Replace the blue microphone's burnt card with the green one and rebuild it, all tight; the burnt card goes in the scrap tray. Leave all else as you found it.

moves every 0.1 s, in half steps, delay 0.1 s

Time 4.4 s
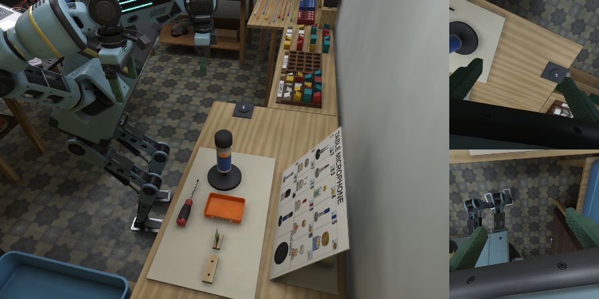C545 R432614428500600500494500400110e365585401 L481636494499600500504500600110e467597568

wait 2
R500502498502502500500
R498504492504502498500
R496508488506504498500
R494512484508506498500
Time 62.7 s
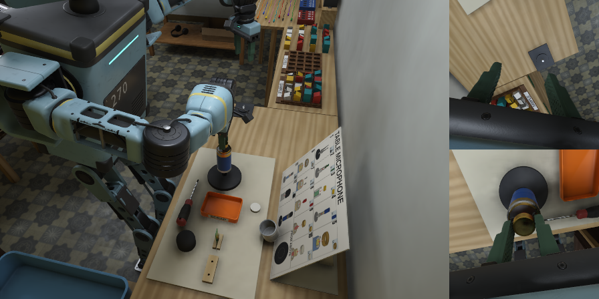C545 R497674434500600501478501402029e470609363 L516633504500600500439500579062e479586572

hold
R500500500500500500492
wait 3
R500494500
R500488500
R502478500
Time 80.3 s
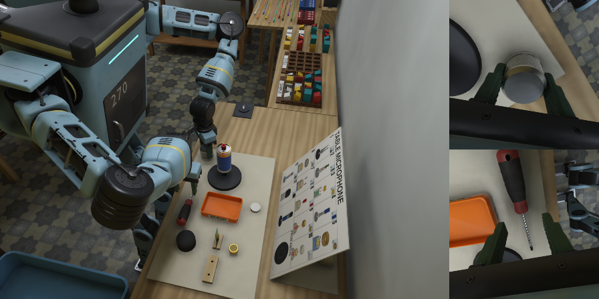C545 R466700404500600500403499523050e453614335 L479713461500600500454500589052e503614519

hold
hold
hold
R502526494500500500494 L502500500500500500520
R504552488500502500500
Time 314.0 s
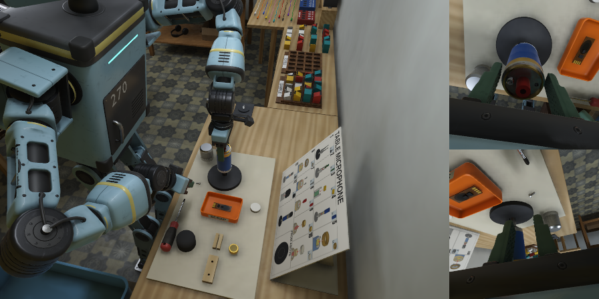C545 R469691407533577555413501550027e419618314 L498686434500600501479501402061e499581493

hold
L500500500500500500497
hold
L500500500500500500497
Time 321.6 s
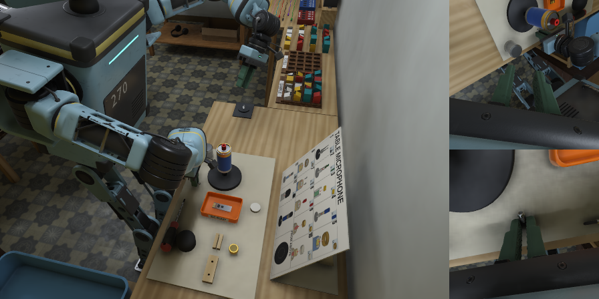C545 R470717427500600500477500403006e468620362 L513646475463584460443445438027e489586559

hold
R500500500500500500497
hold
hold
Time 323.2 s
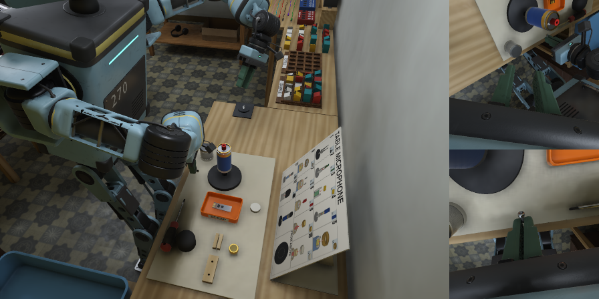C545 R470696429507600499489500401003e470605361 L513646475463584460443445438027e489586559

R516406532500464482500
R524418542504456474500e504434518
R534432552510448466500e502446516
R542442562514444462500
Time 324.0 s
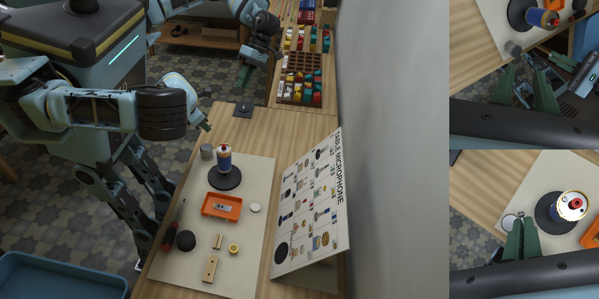C545 R485668451544585531556501417003e471588366 L513646475463584460443445438027e489586559

R582482558530468464500 L500502498
R568490544526478472500 L492512490
R548494528518486480500 L484526478
R526496512510492490500 L474540468
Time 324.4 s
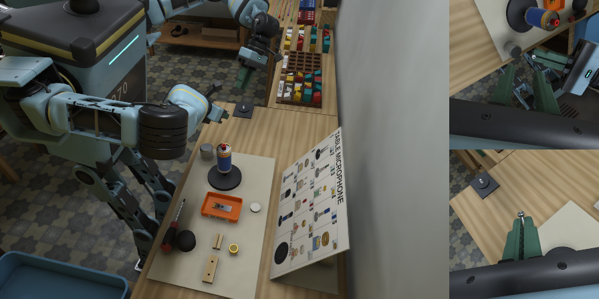C545 R502664463553563556573499432003e470598362 L511649472463584460443445438027e490587558

L470546462
L474538468
R500502500500502500500 L484526478
L492514488
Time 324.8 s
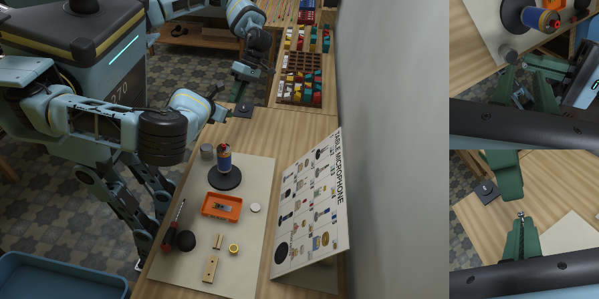C545 R503664463553562558574500433003e470599361 L506657466463584460443446438027e492590555

hold
hold
hold
L494508500500498500495
L490516500500498498500
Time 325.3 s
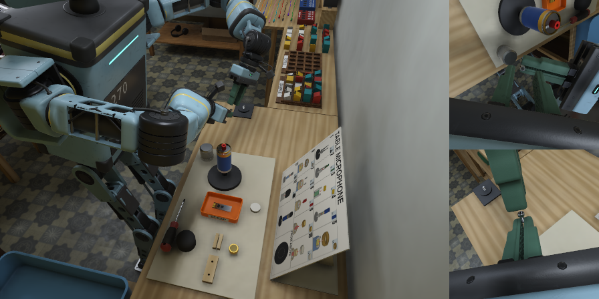C545 R503664463553562558574500432003e470599361 L505658465463584460443446438027e493591554

L490518498500500498494
L492516496
L494512496
L496508496
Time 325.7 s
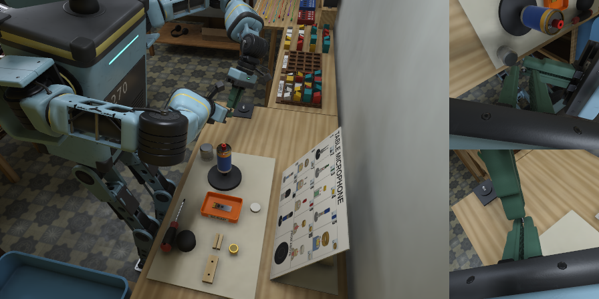C545 R503664463553562558574500432003e470599361 L504661465464584460443446438016e493592554

L498504498
hold
L500500500500500500495
hold
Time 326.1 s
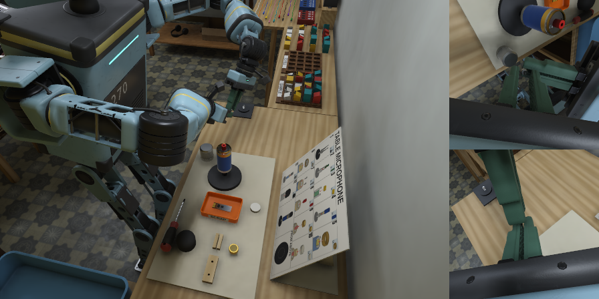C545 R503664463553562558574500432003e470599361 L503662464464584460443446438016e493592554

L500500500500500500495
L500500500500500500497
hold
L500500500500500500497
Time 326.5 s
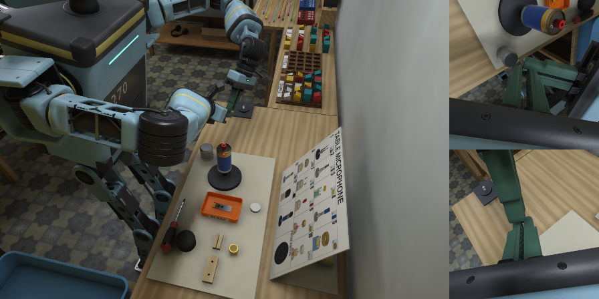C545 R503664463553562558574500432003e470599361 L503662464464584460443446438009e493592554

hold
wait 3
R500500500500500500533
hold
hold
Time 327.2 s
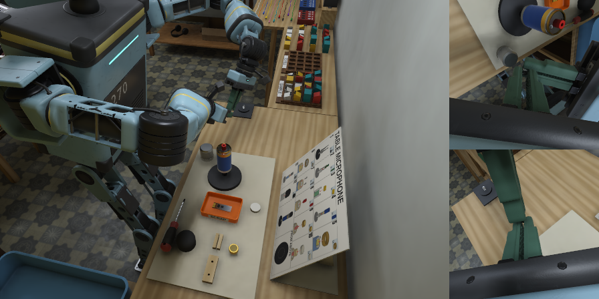C545 R503664463553562558574500433007e470599361 L503662464464584460443446438008e493592554

hold
hold
hold
R494500494
R486498486
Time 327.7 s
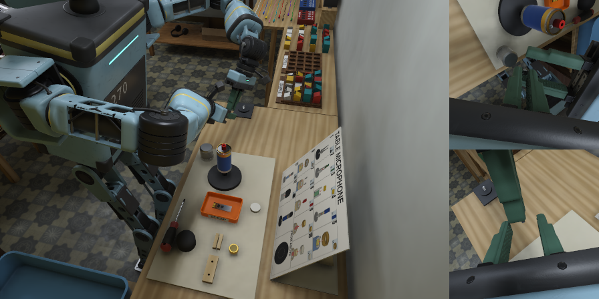C545 R503664463553562558574500433036e470599360 L503662464464584460443446438008e493592554

R484498484
R492500490e494508486
hold
hold
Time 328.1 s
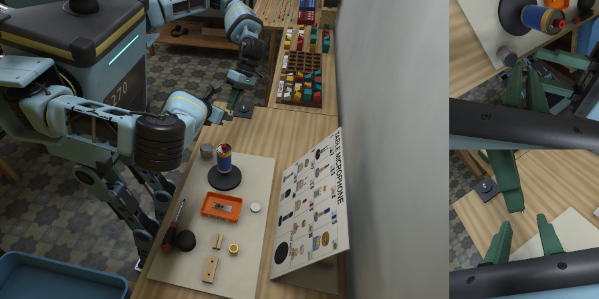C545 R500663460553562558574499433036e469600358 L503662464464584460443446438008e493592554

hold
R486484484
R470466464498502502500
R458460438486510518500
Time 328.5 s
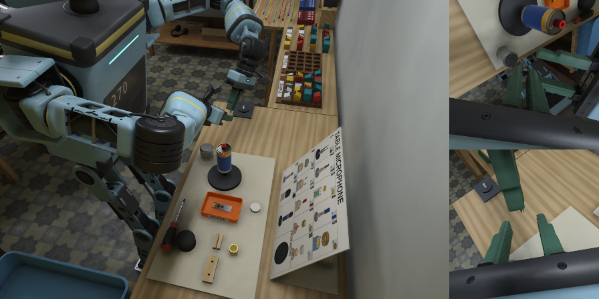C545 R499662459553562558574500433036e468599356 L503663464464584460443446438008e493592554

R452466418472520534500
R454476414466526542500
R460488416464528544500
R462494416466532544514
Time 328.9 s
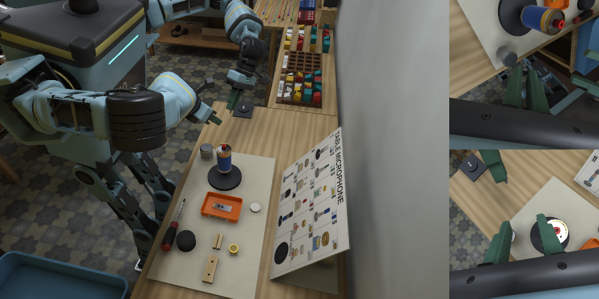C545 R488655441542583536563502422036e461572353 L503662464464584460443446438008e493592554

R458502406480550540500
R456512396492568534500 L500500496502494500500
R456524390498576528500 L498502480508474502500e504480488
R458528390500578524500 L496504466516456504500
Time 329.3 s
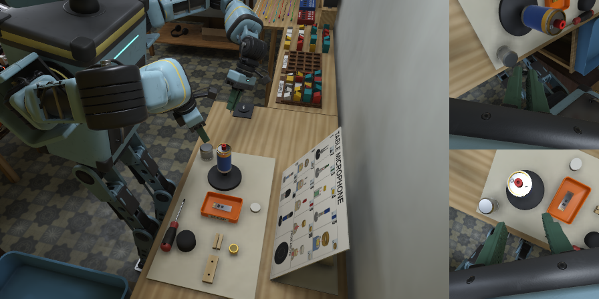C545 R479656420526596511526505403050e454568345 L503663464466585459446447435008e494590553

R456530392502578524500 L494504462520446504500
R458532396502578524500e446522432 L494506462520442504500
R458530398502576522500e436540428 L494506464520442504500
R460528406500572520500e428564420 L494504464520442504500
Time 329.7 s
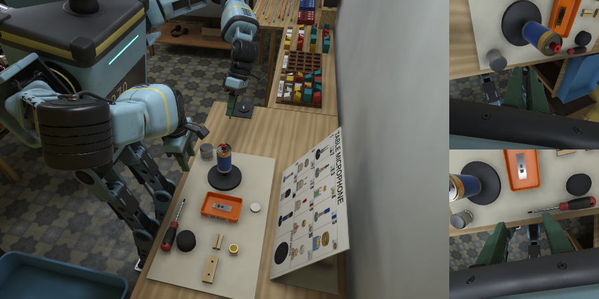C545 R470663397511599502466506406050e441575328 L502664456479590461480457412008e496581544

R466522424500558518500e436560438 L494504462522442504500e510454432
R476516446500540512500 L494506464522442504500e510466430
R490508476500518506500 L494506466520442504500
R498500496498504502500 L494504468520442504500e504474424
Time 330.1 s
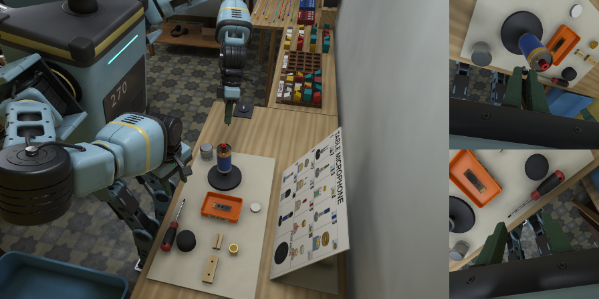C545 R464667382501600501434501425050e431583319 L501665449491595469516471406008e498574532

L494504468522442504500e504486426
L492506466522442504500e500486422
L492506466520442504500e494482416
L492504466520442504500
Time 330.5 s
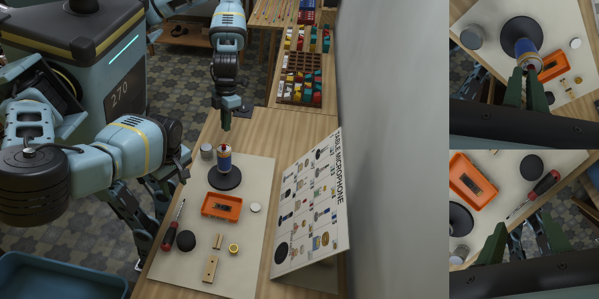C545 R464667382500600500432500426050e431583319 L499666441499599483556487418008e499569515

R500502500 L490508468520444506500
L490506468518450504500
L490512470512470502500
L492514472
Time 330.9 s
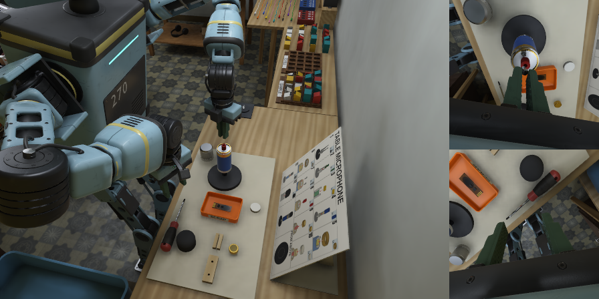C545 R464667382500600500433500426050e431583319 L498667434500600498585499447008e496567498

L494516474
L496514476
L496510486
hold
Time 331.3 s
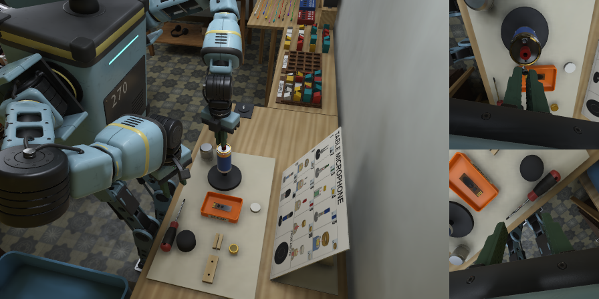C545 R464667382500600500433500426050e431583319 L496671428500600500587500450008e496571490

L500500500
hold
L500502500
L502512502496500496500
L504522504494500492500
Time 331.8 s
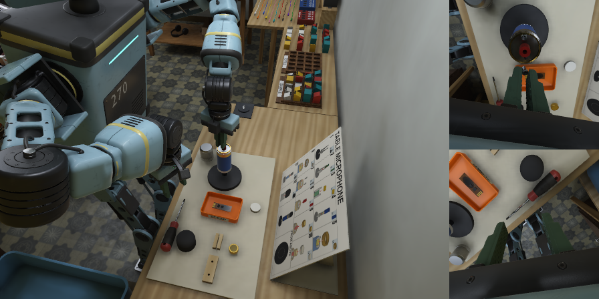C545 R464667382500600500433500426050e431583319 L496671428500600500587500450008e496571490

L504520502496500492500
L502516500
L500516500
L500514500
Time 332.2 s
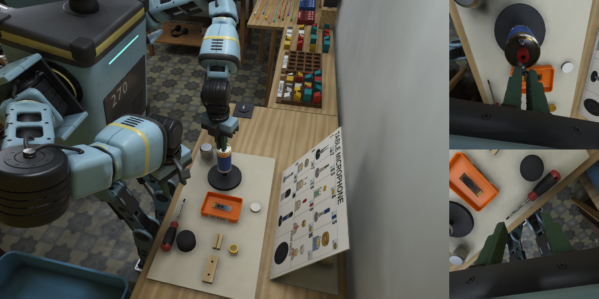C545 R464667382500600500433500426050e431583319 L497676428505600497587495450008e496572489

hold
hold
L500500502
hold
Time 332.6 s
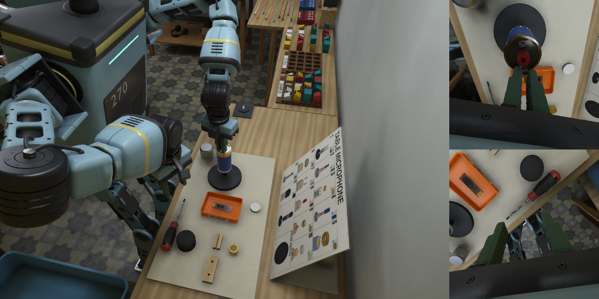C545 R464667382500600500433500426050e431583319 L497677428505600497587495450008e496572489

L502502500
L502504500
L500506502
L500506500
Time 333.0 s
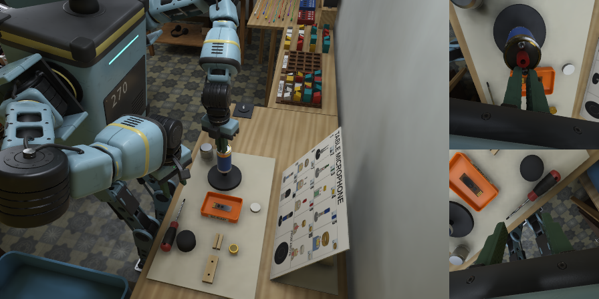C545 R464667382500600500433500426050e431583319 L497678428505600497587495450008e496572489

L500506500
L500506500
L500506500
hold
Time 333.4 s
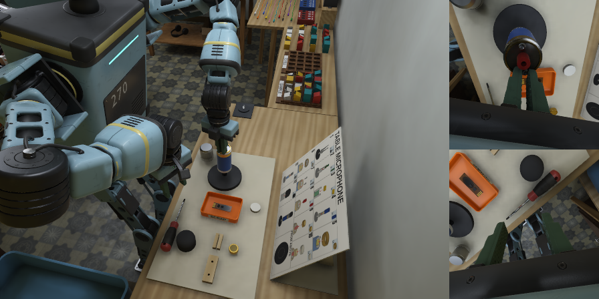C545 R464667382500600500433500426050e431583319 L497679428505600497587495450008e496573488

L500500500
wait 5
L500500500500500500508
hold
hold
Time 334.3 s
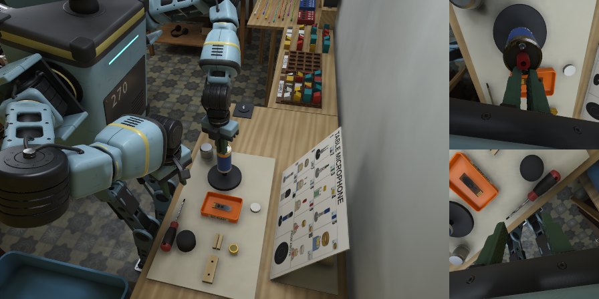C545 R464667382500600500433500426050e431583319 L497679428505600497587494450016e496573488

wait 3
L500498500
L500484500
L498470498
L498468496
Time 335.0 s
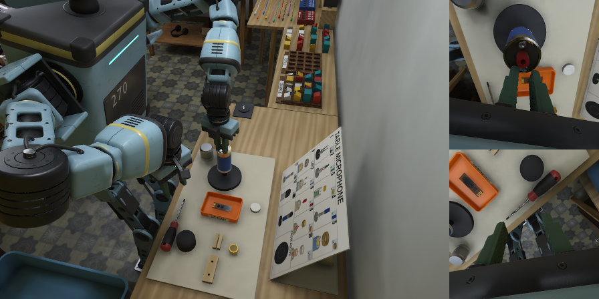C545 R464667382500600500433500426050e431583319 L497676428505600497587494450016e496571489

L498474498
L500484498
hold
hold
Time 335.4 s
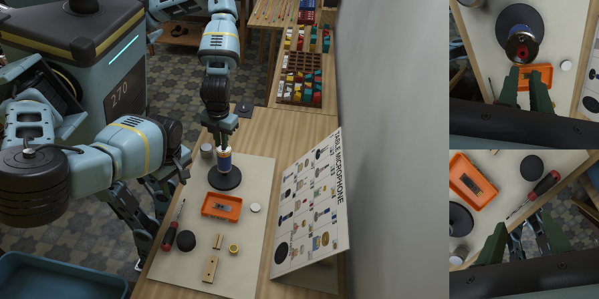C545 R464667382500600500433500426050e431583319 L496672428505600497587495450016e495569490

L500500504500504500540
L504490520500526498540
L510478540502552498540
L516470560504578498500
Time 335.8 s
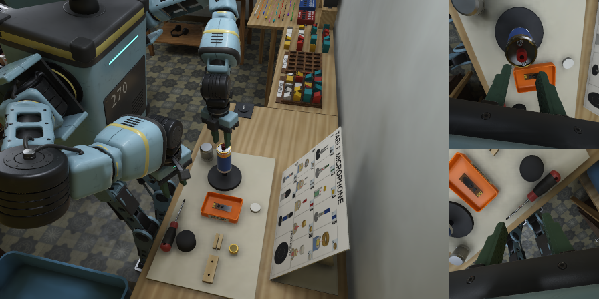C545 R464667382500600500433500426050e431583319 L497670431505600497579494439043e496569493

L520464572506594498500
L520460578506600496500
R500504500500504500500 L520460578506602496500
R494524500500522500500 L518462576506602498500e506530612
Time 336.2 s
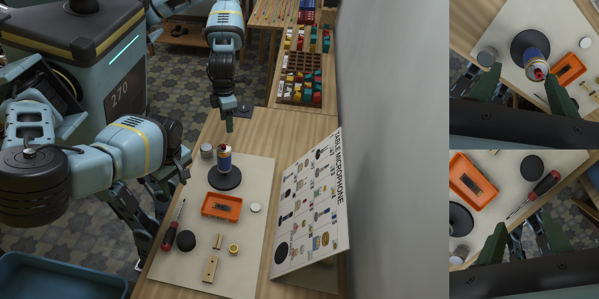C545 R464667382500600500432500426050e431583319 L501662447504600497520496402061e497566511

R490548500500542500500e504546494 L520462576506600498500e510570624
R486570500500564500500e506564492 L522466576506596498500e500572614
R484582500498580498500 L520466574506594498500
R480588498498584498500 L518464570506592498500
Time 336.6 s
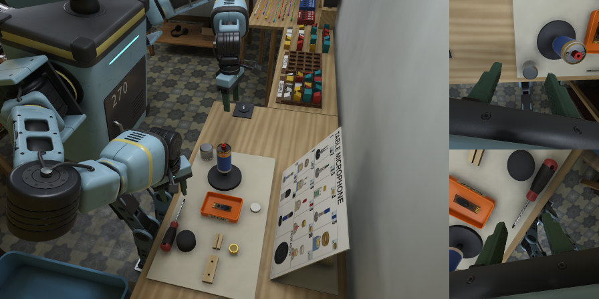C545 R461682382499600500406499465050e433595318 L505653465503600498440500420061e497578541

R480588500500584498500 L516462568504592500500
R484576500500572498500 L516466570504592500500
R490554500500552498500e500538504 L518466572504592500500
R492534500500532498500 L518466570506594500500
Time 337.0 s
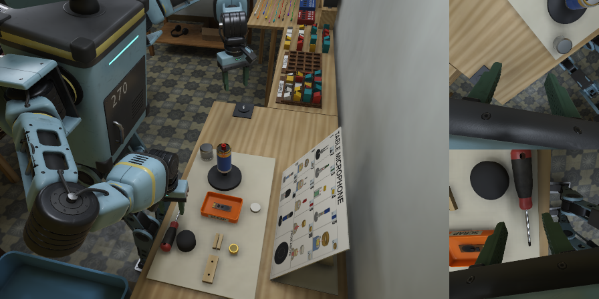C545 R458698382500600500401500517050e434607319 L509645480501600498403501477061e490579556

R496516500500516498500 L518464570504594498500
R498504500500504500500 L516466570504592500500e462504552
L516464570504592500500e464502544
L516466568504590500500e466506540
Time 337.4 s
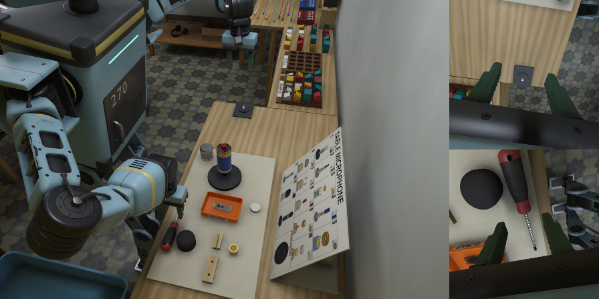C545 R458700382500600500403500524050e433608319 L513637496501600499411502546061e481580568

R500500500 L512474556504574500500e472506532
L510478540502556500500e480506522
L506490522502530500500e492504508
L502498506502510500500
